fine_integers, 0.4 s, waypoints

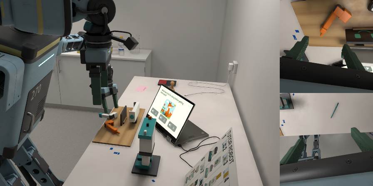R 409 -346 491, 0 0 -100, 0 -100 0, 110. L 354 267 139, 19 -21 -96, 49 87 -10, 79. Base. Camera 520 -991 757, -1 92 -39, 100 2 1
40852,-34608,49147,-31406,-8,-14,11000,35387,26665,13934,7150,28044,-2340,7943,0,0,0

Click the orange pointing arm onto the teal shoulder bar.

40846,-34612,49127,-31419,-8,-8,11000,31886,31860,9646,11565,25774,-2026,7943,-8,15,0
